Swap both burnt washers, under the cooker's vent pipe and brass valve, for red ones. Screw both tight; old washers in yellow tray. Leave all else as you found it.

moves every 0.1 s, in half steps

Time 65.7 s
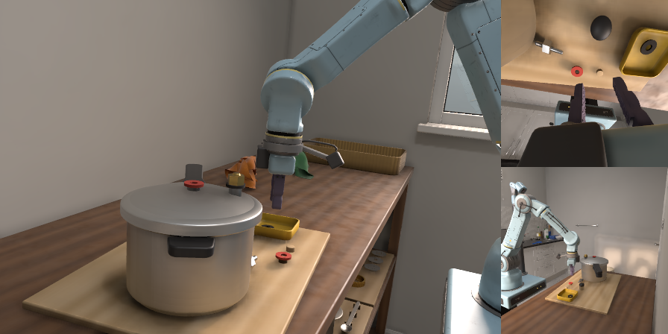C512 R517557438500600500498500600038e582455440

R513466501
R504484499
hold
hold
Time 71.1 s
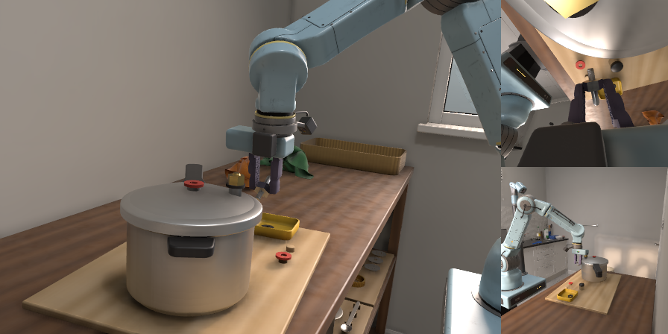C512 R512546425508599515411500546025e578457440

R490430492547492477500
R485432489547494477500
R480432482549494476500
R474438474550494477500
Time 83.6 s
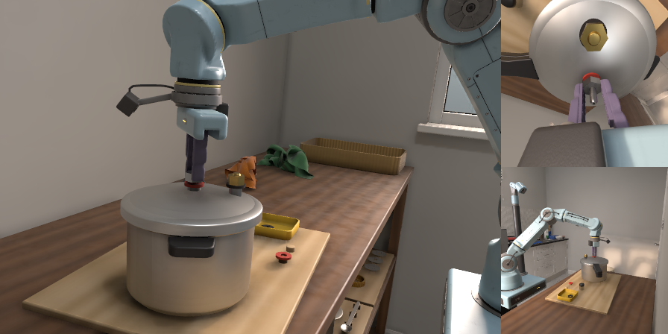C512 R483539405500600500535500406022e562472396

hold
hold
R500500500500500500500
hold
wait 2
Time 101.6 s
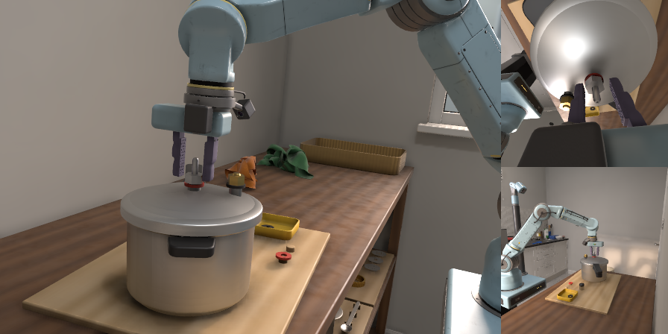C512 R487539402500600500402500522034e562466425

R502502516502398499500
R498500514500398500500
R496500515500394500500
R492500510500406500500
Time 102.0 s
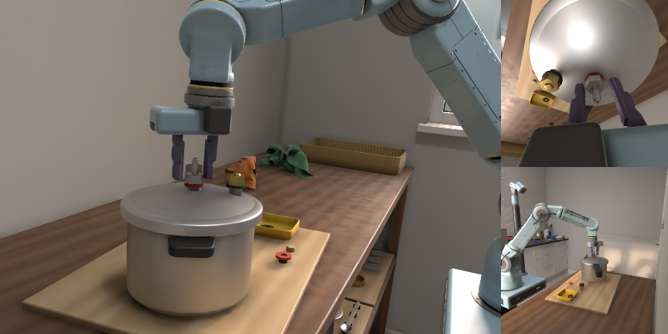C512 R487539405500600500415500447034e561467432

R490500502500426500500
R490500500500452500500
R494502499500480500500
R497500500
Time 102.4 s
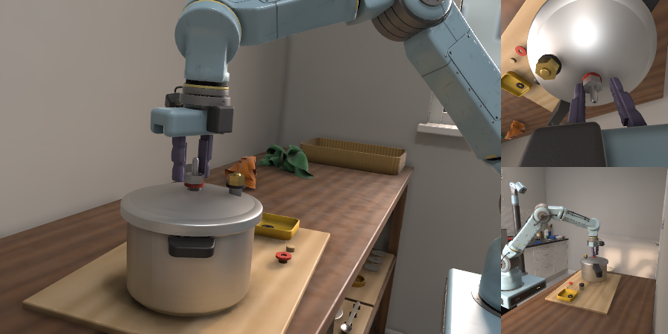C512 R485539405500600500435500424034e559469434

hold
hold
R499500498500500500466
hold
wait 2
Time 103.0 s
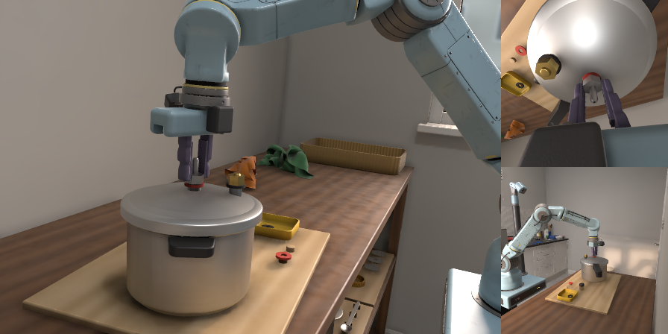C512 R485539405500600500435500424023e559469434

hold
hold
R500500500500514500500
R503500498500536500500
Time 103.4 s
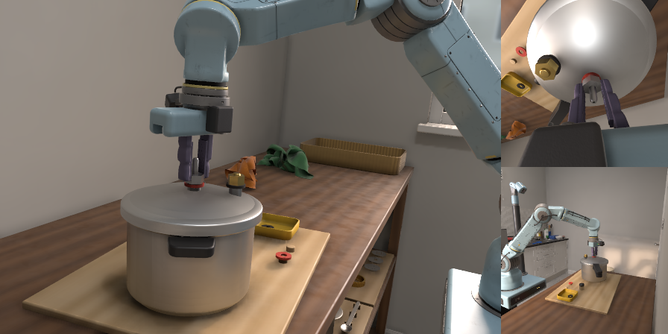C512 R485539405500600500432500427022e559469434

R504502495500562500500
R504502492500586500500
R503502490498600501500
R500502490498604501500
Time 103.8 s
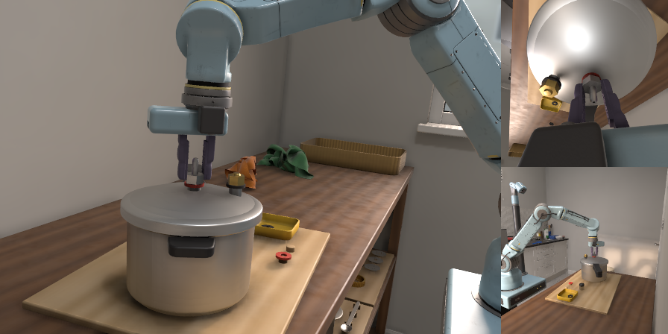C512 R486539404500600500402500478022e561468429

R500500490498604501500
R498500490498604501500
R496500491498604501500
R493500490498606501500
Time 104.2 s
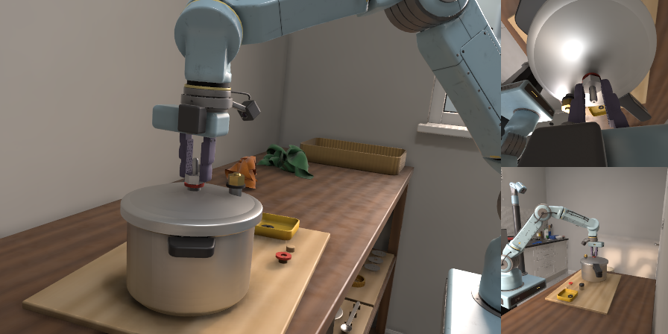C512 R486539402501600500416500554022e562467423

R491500491498608501500
R490500492498608501500
R489500495498608501500
R488500496498608501500
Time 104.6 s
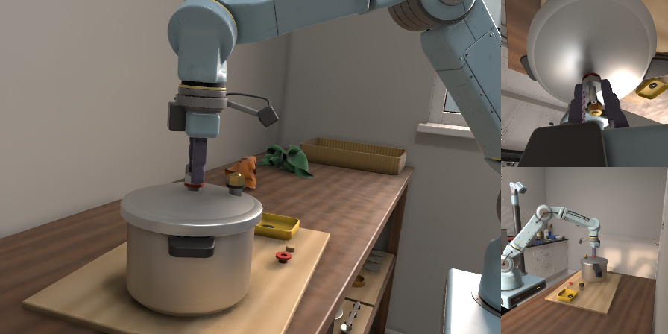C512 R485540400501600500482500598022e561468417

R487500499498608501500
R488500501500608503500
R488502504500608503500
R490502507498610501500
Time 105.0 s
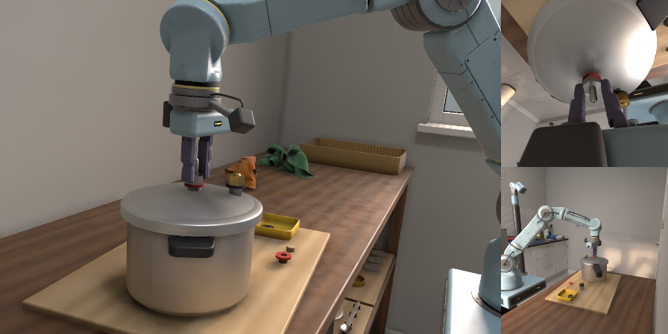C512 R482540400501600500561499579022e561469412

R491504509498612501500
R493504507498600501500
R496504508498576501500
R497504507500558503500
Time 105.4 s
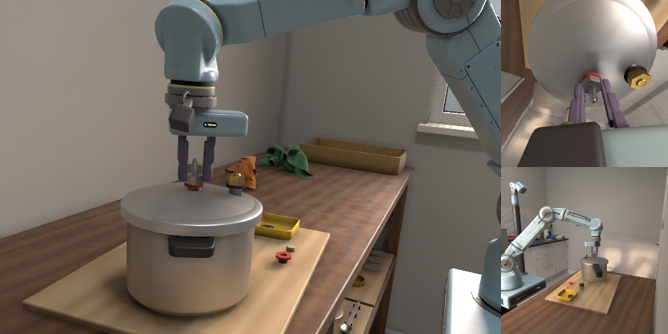C512 R481540402501600500598499519022e560470407

R499504506500546503500
R498504504498540501500
R500504503498536501500
R500504503498528501500
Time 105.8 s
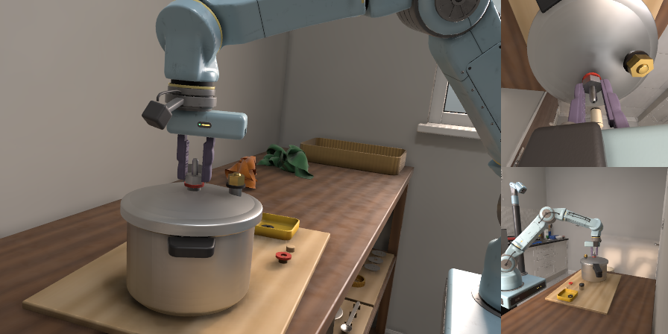C512 R481540403500600500599500488022e560471406

hold
hold
R500504500500504500513
hold
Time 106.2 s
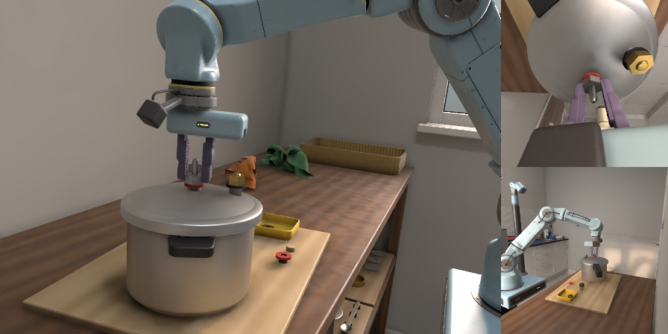C512 R481540403500600499598500482025e560471405

hold
hold
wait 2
R498500501
R496496501
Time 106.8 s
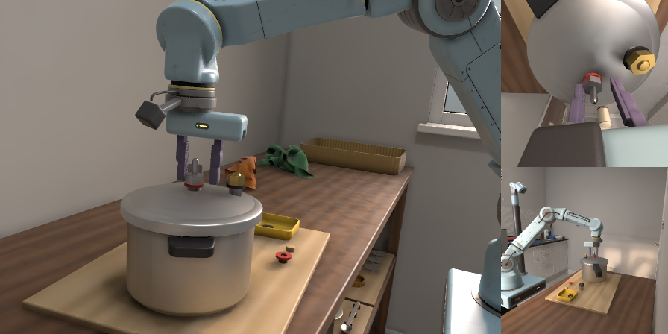C512 R481540403500600499598500481035e560471405

R496486501
R498474501
R500458503
R505448504500502500500
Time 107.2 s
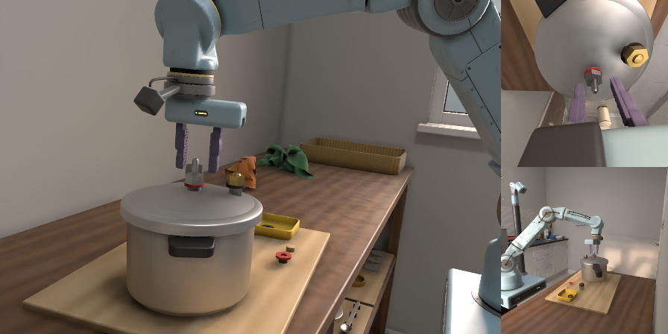C512 R480535403500600499598500481035e561470406

R531448510500518500500
R559462517500538500500
R570496524500562500500
R563530524500576500500
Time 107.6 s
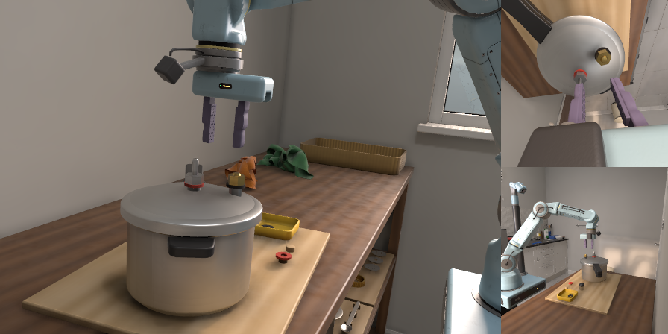C512 R491528407500600500589500455035e571462406

R539540514500568500500
R516532506500550500500
R501520502500526500500
hold
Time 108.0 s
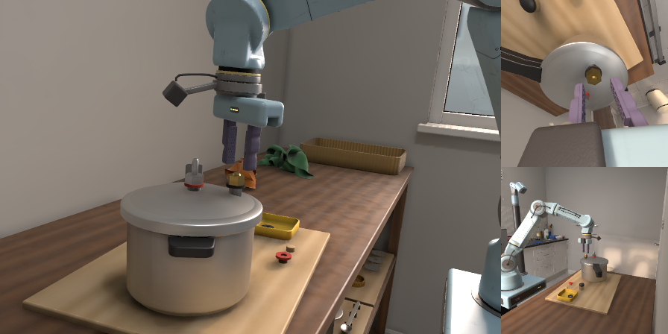C512 R496535409500600500566500425035e574461404

hold
hold
R499510498499498498500
R499520498
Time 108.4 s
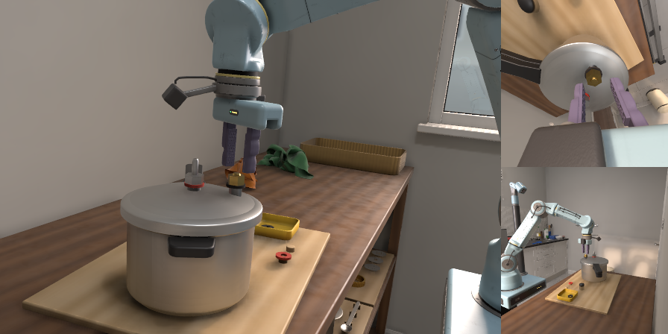C512 R496536409500600500566500425035e574461404

R497524500500498500500
R500522500
R503514498
R504506495
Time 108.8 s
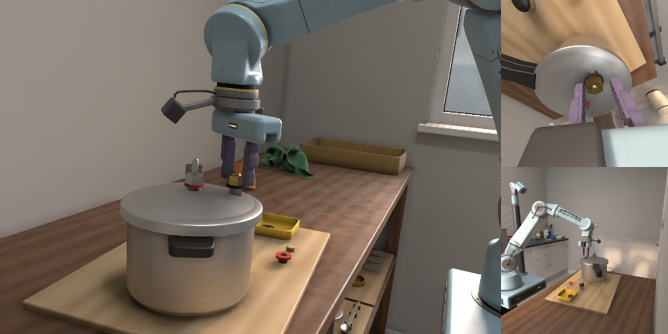C512 R496540408500600500567500425035e573462403

hold
R502500499
hold
hold
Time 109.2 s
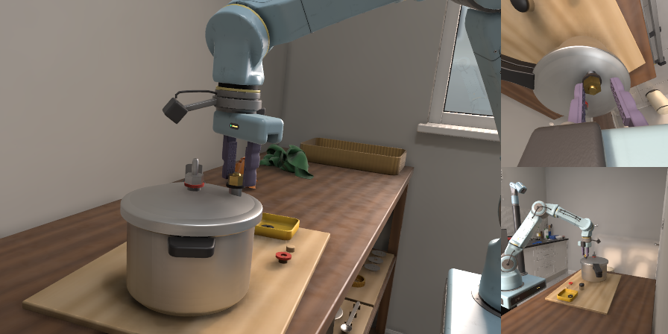C512 R496540408500600500567500425035e573462403

R500500500500500500465
hold
hold
hold
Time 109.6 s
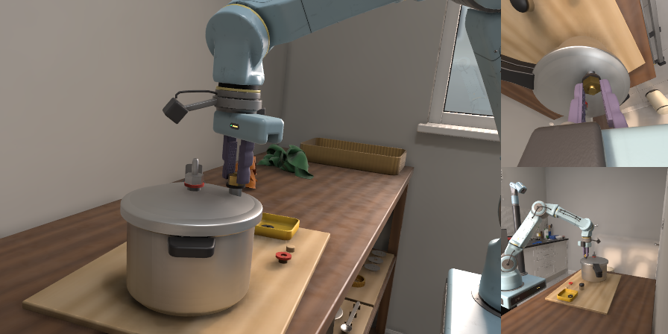C512 R496540408500600500567500425021e573462403

hold
hold
R498500501500496500500
R497502500500476500500
